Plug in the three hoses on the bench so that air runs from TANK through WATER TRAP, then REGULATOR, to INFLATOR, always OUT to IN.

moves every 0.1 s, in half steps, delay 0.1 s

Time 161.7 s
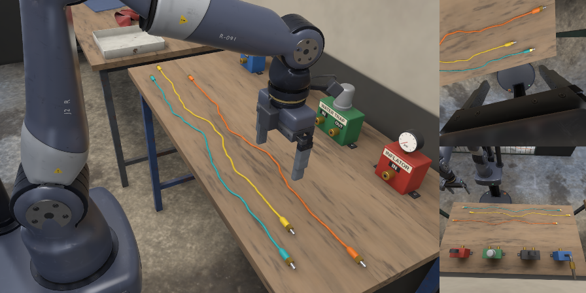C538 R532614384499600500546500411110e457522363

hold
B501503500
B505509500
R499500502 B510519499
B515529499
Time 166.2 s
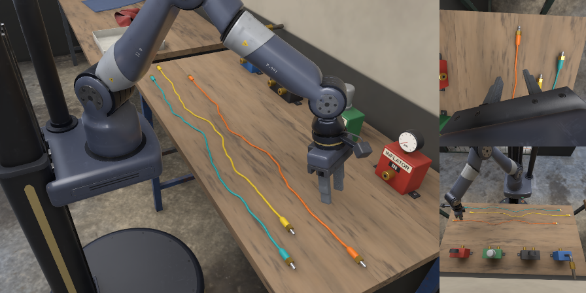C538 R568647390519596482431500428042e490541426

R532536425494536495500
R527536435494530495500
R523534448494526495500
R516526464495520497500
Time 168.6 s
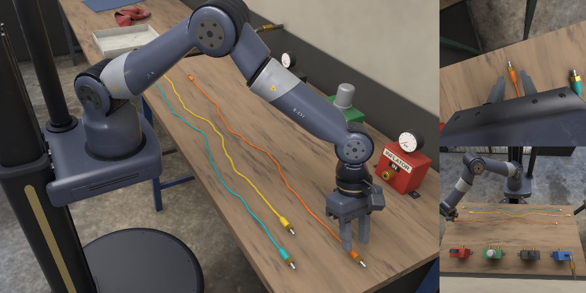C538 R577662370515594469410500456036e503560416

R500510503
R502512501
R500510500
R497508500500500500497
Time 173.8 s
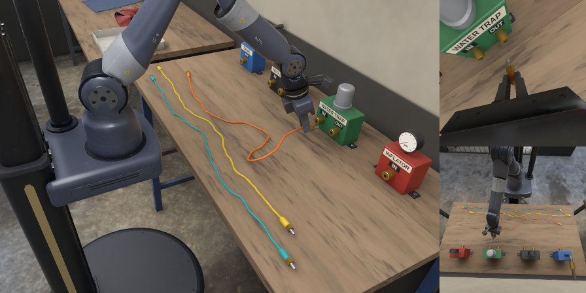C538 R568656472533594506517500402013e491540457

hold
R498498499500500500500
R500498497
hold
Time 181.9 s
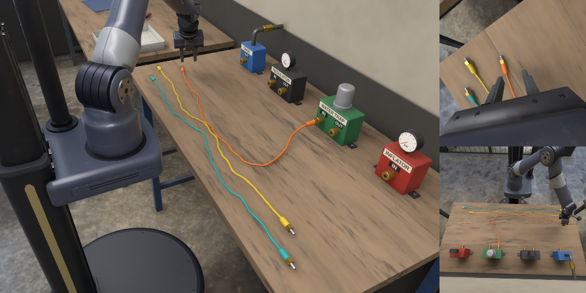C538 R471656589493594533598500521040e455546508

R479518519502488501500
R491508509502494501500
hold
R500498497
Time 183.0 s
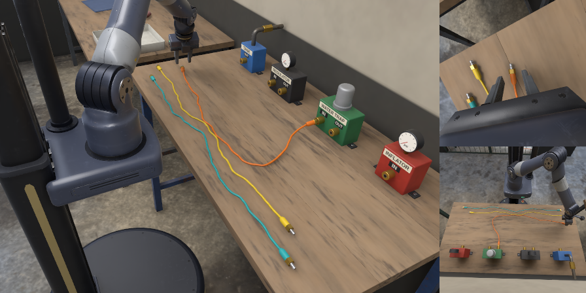C538 R466660594490594533595500530040e454550513

hold
hold
R498504496500504500500
R497510493500510500497
R497518493500516500500
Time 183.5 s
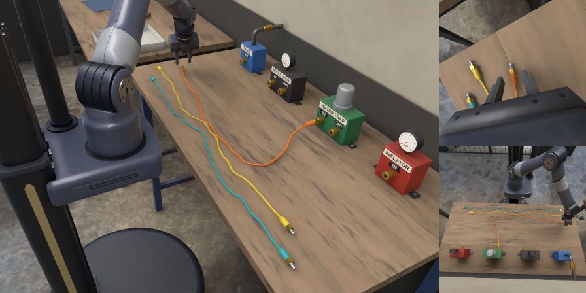C538 R466661594490594533596500528040e454550513

R497522493500516500496
R497528493500512500500
R499532494
R501526496
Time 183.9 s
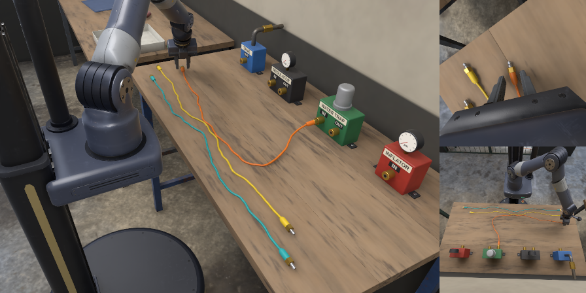C538 R465667593494594533598500518033e453552515

R501516496
hold
R500502497
hold
R500502497500500500467
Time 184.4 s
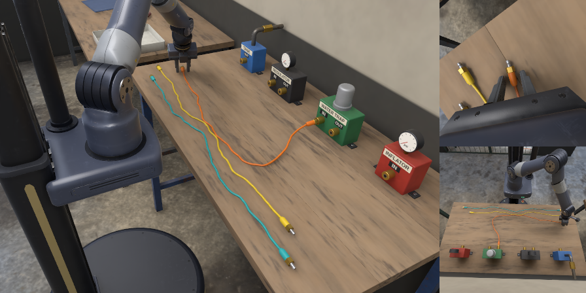C538 R466669593494594534598500518033e453554516

hold
hold
hold
hold
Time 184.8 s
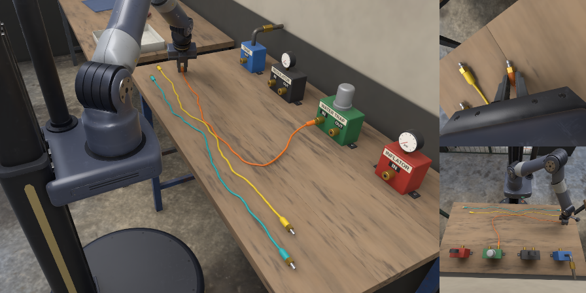C538 R465670593493594534598500518014e453554516

hold
R506488499501502498500
R512464501501506498500
R524440505500514500500
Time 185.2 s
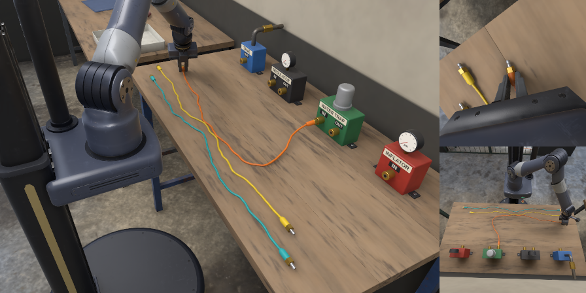C538 R466668593494594534599500517013e453553516

R545428510500524500500
R558442515500532500500
R566464518500536500500
R570484519500538500500
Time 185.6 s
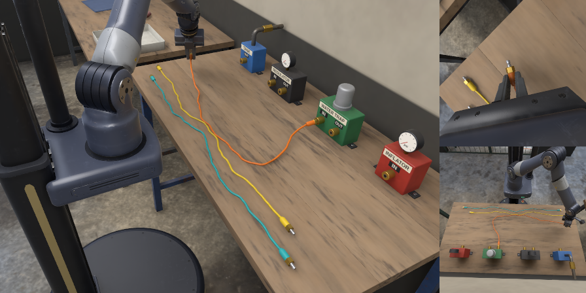C538 R476656596501594534600500498013e455549511

R572490520500538500500
R570490519500538500500
R570492516501538498500
R568496515503536500500
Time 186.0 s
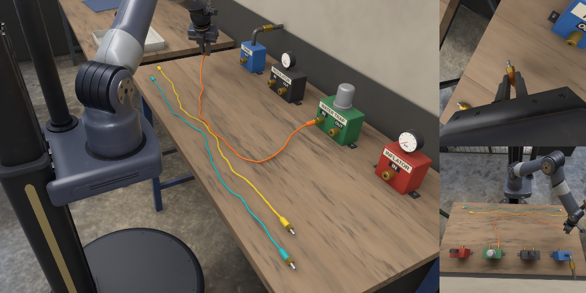C538 R492654600510594532595500470013e459553514

R562502513503532500500
R547506509500526500500
R534506505500518500500
R520506500500510500500
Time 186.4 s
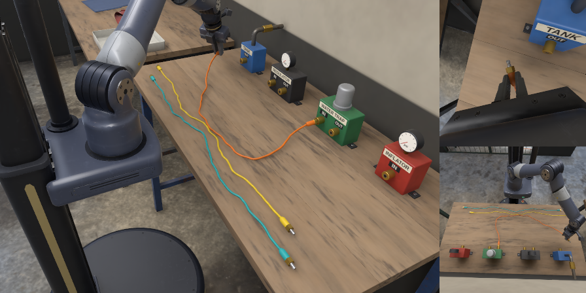C538 R504655603517594529586500450013e464559517

R508502499
hold
hold
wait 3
R497496498
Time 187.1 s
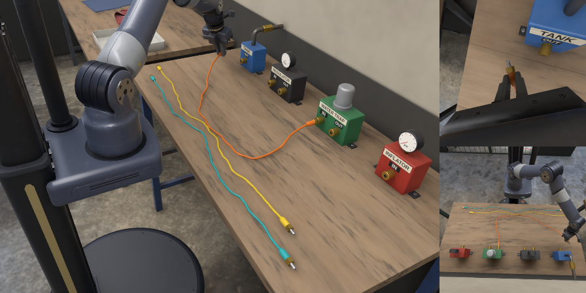C538 R506656603518594529585500447013e465561517

hold
hold
R498498499
hold
R500498497500502500500
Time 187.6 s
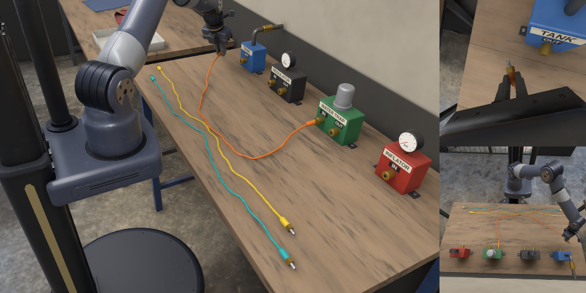C538 R505655603518594529585500447013e465561517

R503500492500508500500
R507502487501514498500
R510504483501522498500
R514504478500530500500
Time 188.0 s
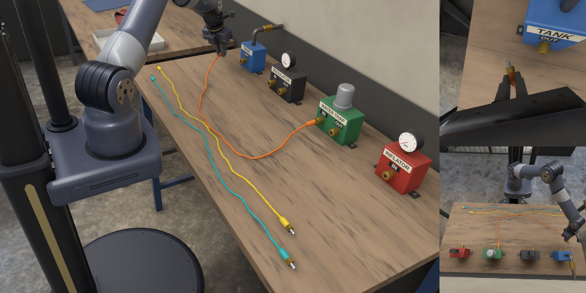C538 R506656602520594528582500443013e465561517

R513506475500532500500
R514506473500532500500
R516506474500532500500
R516508474500534500500
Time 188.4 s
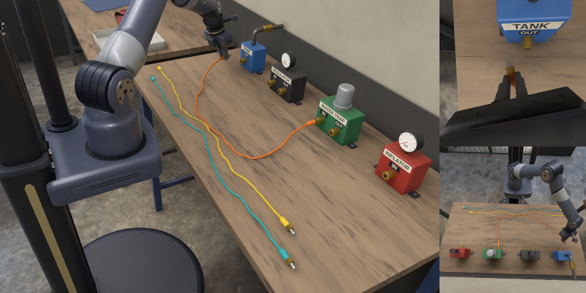C538 R509657598526594523567500426013e465560517

R514508478500530500500
R513508482500524500500
R517510490500518500500
R520512500500510500500
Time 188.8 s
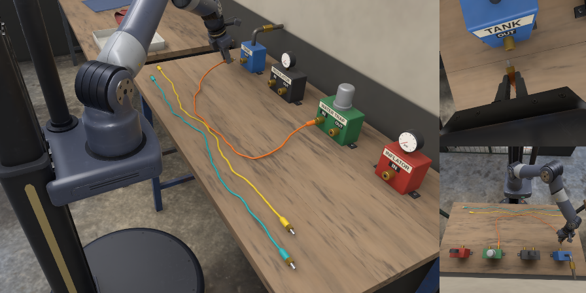C538 R513660594530594516549500413013e465561517

R518508503500504500500
R513502502
R512496504
R512498504
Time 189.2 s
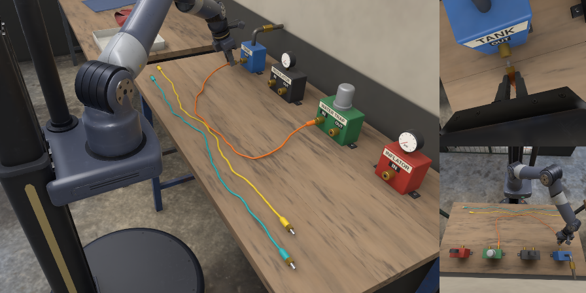C538 R516662594531594515544499410013e467565519

R515498506
R519498508
R525498510502500497500
R529498514
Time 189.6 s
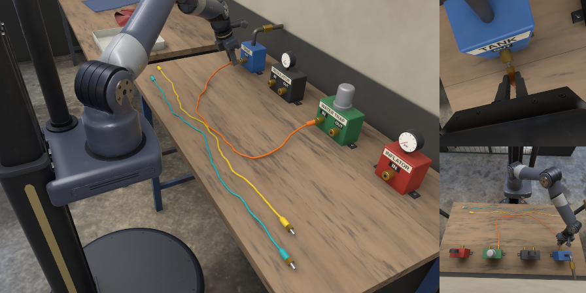C538 R519662596530594514544499410013e469567520

R534496515504500495500
R540496519505500494500
R539496518
R529496514507498493500
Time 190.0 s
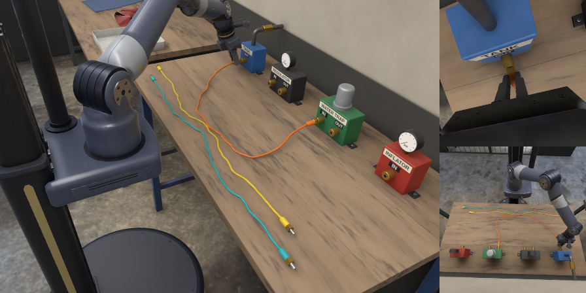C538 R521662597530594513544498410013e470571521

R517496507507498493500
R504496501506498495500
R498496499505500496500
R498496496
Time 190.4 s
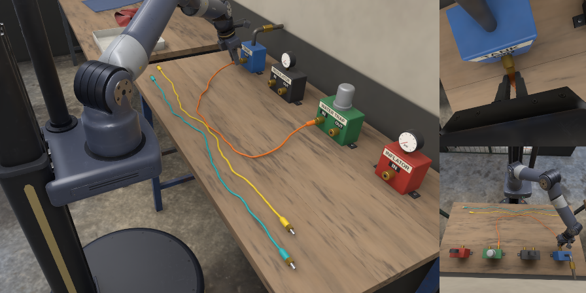C538 R521662597530594514545499410013e470569520

R498496496
hold
hold
R498496496500500500513
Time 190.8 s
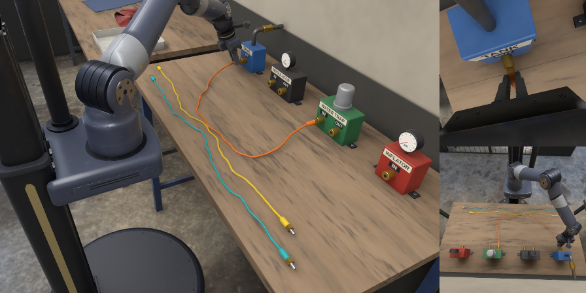C538 R521662597531594515544500410013e470568520

hold
hold
hold
R495486496500500500508
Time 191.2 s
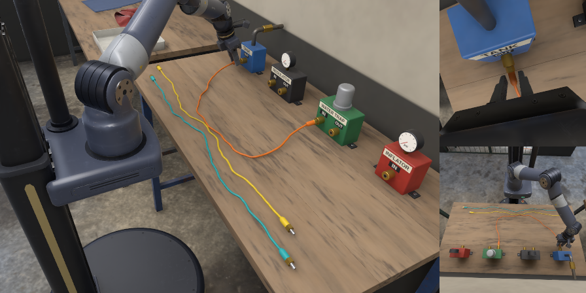C538 R520662596531594515545500411026e470568519

R486466492
R469450488501494498506
R452446485501484498500
R437454484500474500500
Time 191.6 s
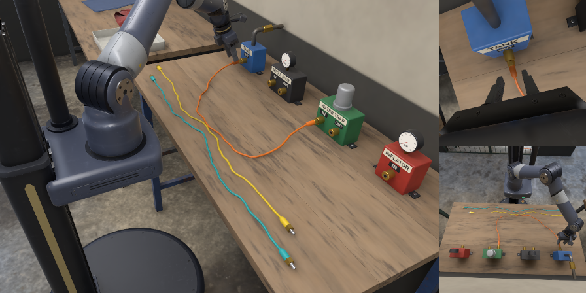C538 R516654595531594517548500412040e467562517

R432468485498468499500
R433482491498464499500
R435490495500462500500
R441496497499464502500
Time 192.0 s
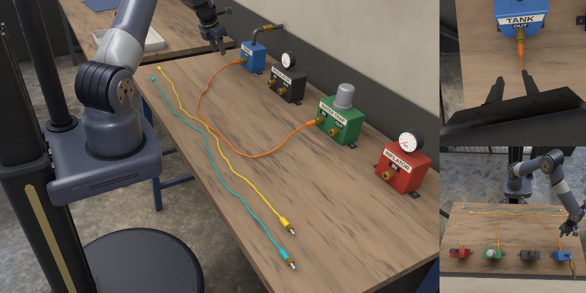C538 R502649593526594523568499426040e460551512

R441500500499464502500
R443504501500464500500
R443504501502464501500
R443504501500464500500
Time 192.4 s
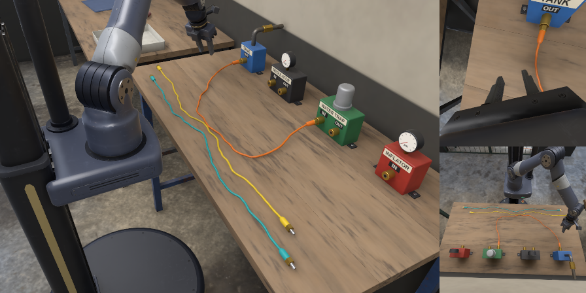C538 R489649593519594529585499447040e456547510

R443504501500464500500
R443504501500462500500
R444502499500464500500
R443504501500464500500
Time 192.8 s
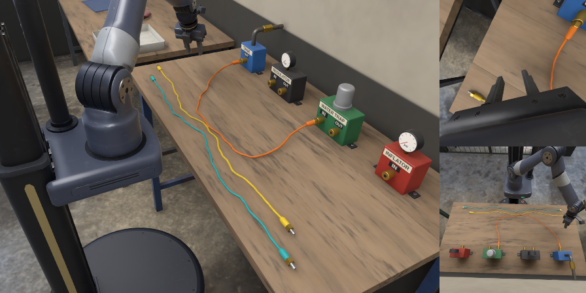C538 R477650594510594533596499472040e452545509

R442504502500464500500
R444506499500464500500
R444504499500464500500
R443504501500464500500
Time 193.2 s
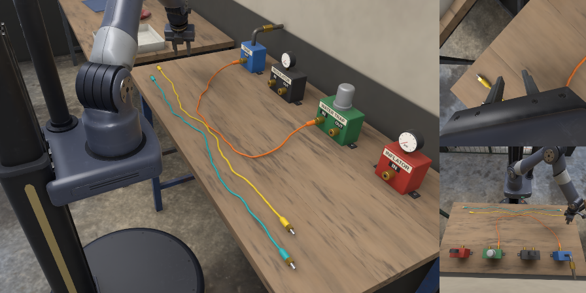C538 R465652594501594535600499499040e449544509

R441504500499462502500
R441510500499464502500
R443516501502464501500
R443522501502466501500
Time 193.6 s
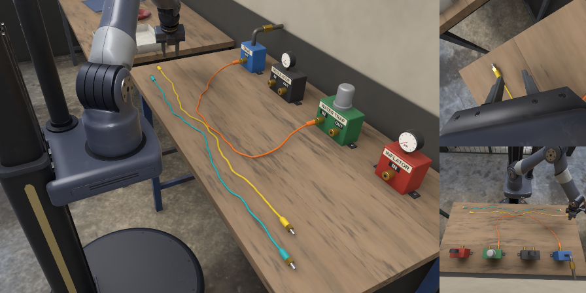C538 R452654595491594533596500527040e446545510

R448524500500470500500
R456522500500476500500
R468520499500484500500
R481512499500490500500
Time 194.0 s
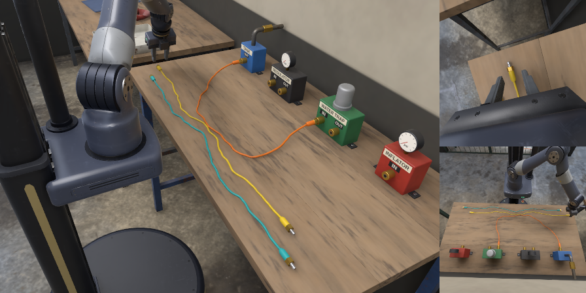C538 R442659595484594531589500546040e443548513

hold
hold
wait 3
R504500498
hold
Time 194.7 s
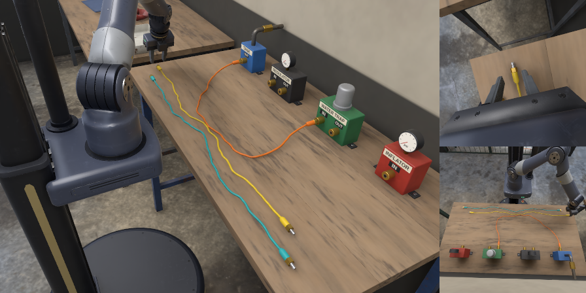C538 R440660595483594530587500548040e442549514

hold
hold
R500514497500502500496
R502530497500506500493
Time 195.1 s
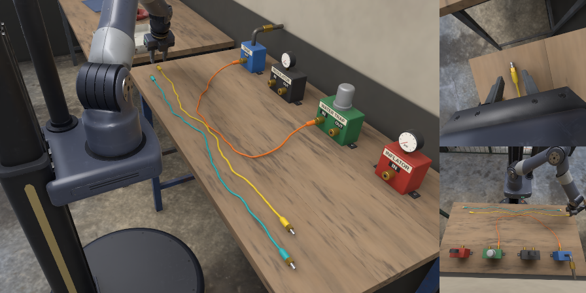C538 R441660595484594530588500548040e442549514

R504538495500508500500
R504534495502508501500
R501526496500506500500
R501516496500504500500
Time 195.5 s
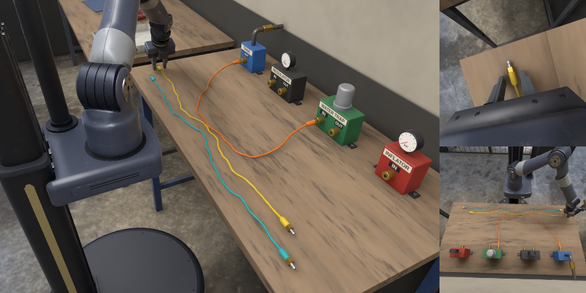C538 R441668594485594531590500544033e443552517

R500508497
hold
hold
R501502498500500500467
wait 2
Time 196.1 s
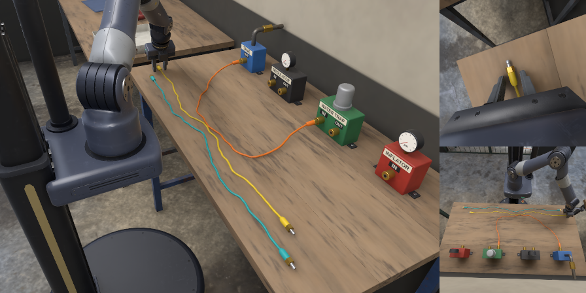C538 R441669594485594531591500542034e443553518

hold
hold
hold
hold
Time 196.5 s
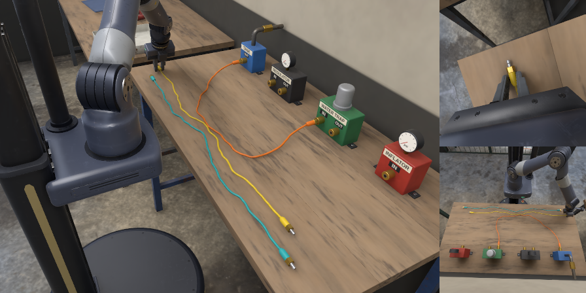C538 R441669594485594531591501542015e443553518

hold
R502498497
R507476493500506500500
R517450490500512500500
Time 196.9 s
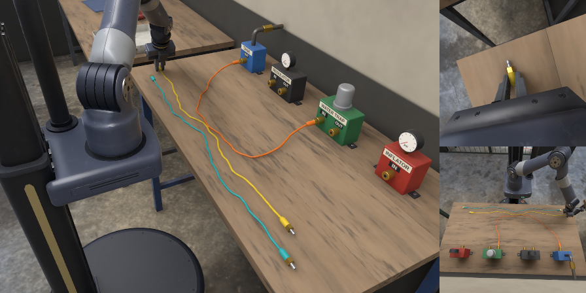C538 R442669594485594531591500542013e443553518

R540434482500520500500
R565438471500526500500
R587456461500530500500
R598480457500530500500
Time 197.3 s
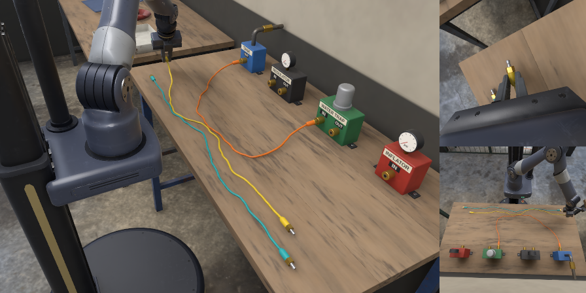C538 R452657590490594534596500527013e445545510

R606492455500532500500
R606494455498532499500
R603494456498530499500
R601492455501528498500
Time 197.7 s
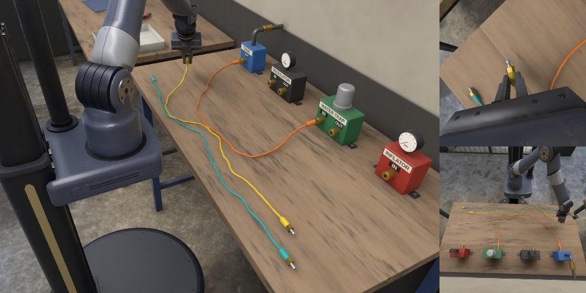C538 R474655581498594534600501504013e454541504

R604492454501530498500
R604492454498530499500
R603494456498530499500
R604494454500530500500
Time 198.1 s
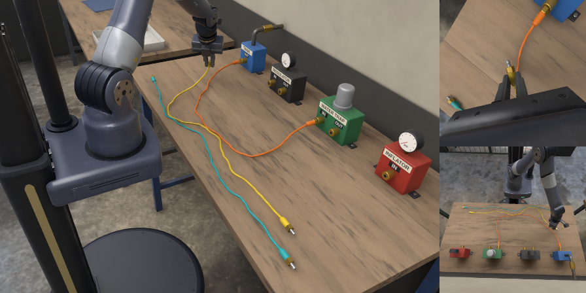C538 R497654572506594534598500481013e462540499

R601496452500532500500
R601500449500532500500
R588506450501530498500
R574508455501526498500
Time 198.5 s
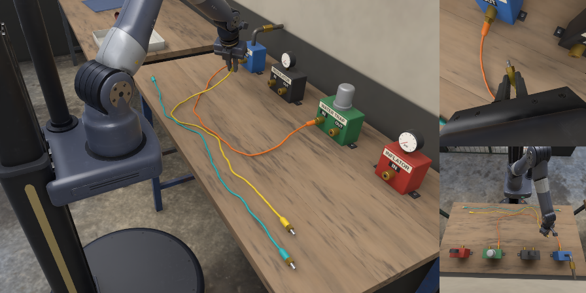C538 R519654562513594532591501459013e471541495

R555506465498520499500
R536504474498514499500
R515504486
R505500494
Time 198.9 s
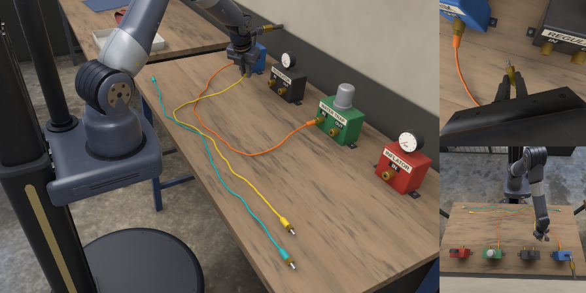C538 R529655555518594529585500447013e476543492

hold
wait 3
R497498498
hold
hold
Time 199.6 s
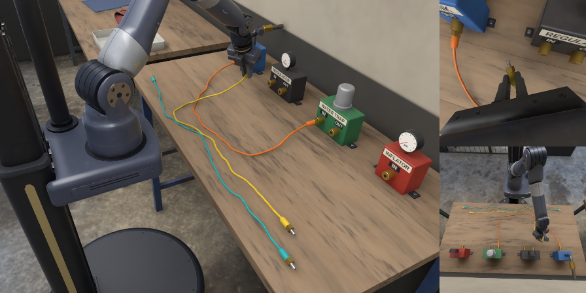C538 R529655555518594529585500447013e476543492

hold
R502500494502508501500
R505502489502516501500
R508504481500522500500
R512506477500528500500
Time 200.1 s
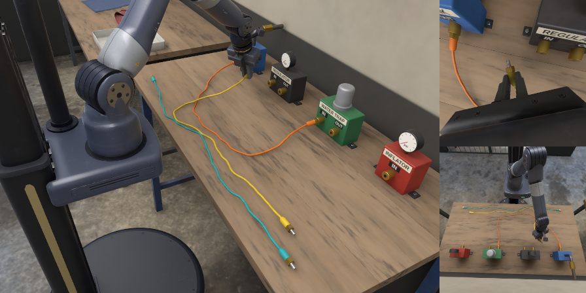C538 R530656554520594529582500442013e476543492

R515506476500532500500
R515506476500534500500
R515508476500534500500
R515508476500532500500
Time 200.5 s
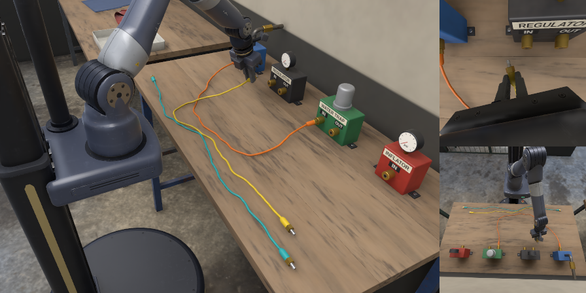C538 R533657550526594523566500425013e477543492

R512506479500530500500
R512506484500524500500
R516510492500516500500
R521514498500510500500
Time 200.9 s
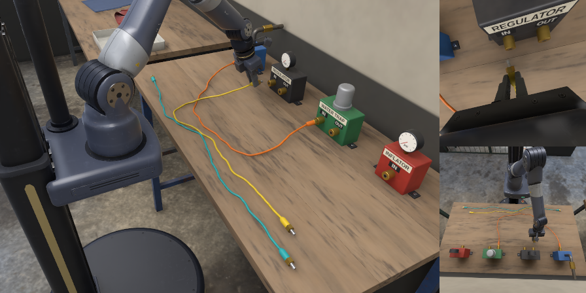C538 R536659546530594517549500413013e478544493

R518508503
R512502504501502498500
R512498504
R512498504
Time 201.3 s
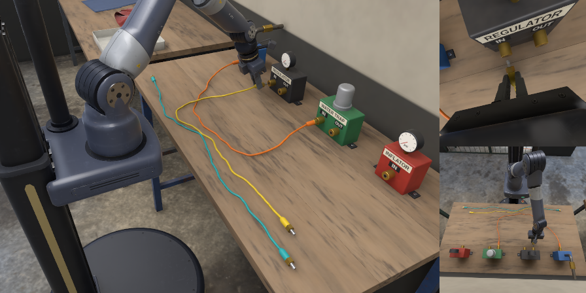C538 R540662546531594515544500410013e480547494

R516498504
R521496508
R523498512
R528498513502500497500
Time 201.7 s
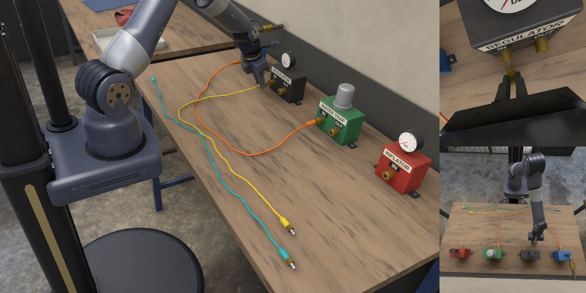C538 R543662548531594515544500410013e482549495

R533498516505500494500
R539498518
R534496517
R531496515
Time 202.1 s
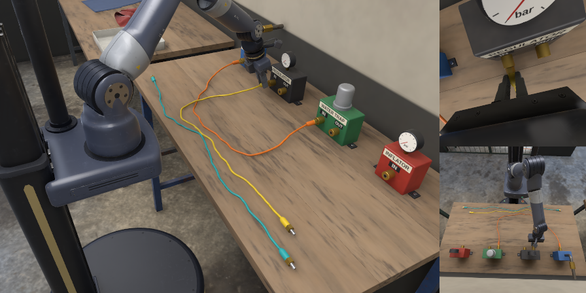C538 R545662549530594514544500410013e483551496

R516496509505500494500
R502496501
R495496496504500495500
R494496495
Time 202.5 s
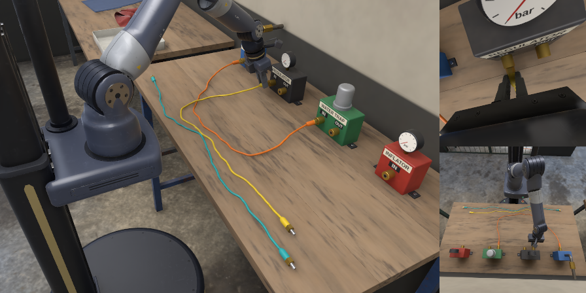C538 R545662549530594515544500410013e483550495

R494496495
hold
R494496495500500500500
hold
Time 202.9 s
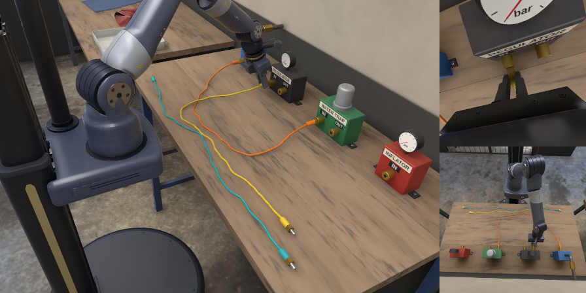C538 R545662549531594516544500410013e482549495

R498498496
hold
R497498498
hold
R500498497
hold
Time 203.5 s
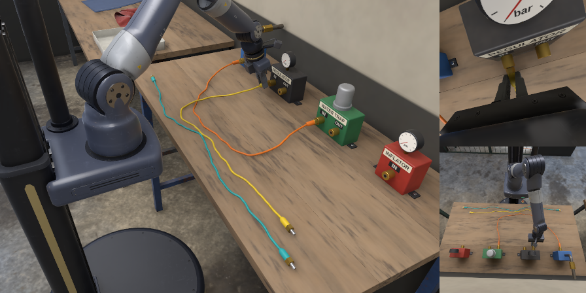C538 R545662549531594516544500410013e482550495

hold
hold
R500498497500500500513
hold
hold
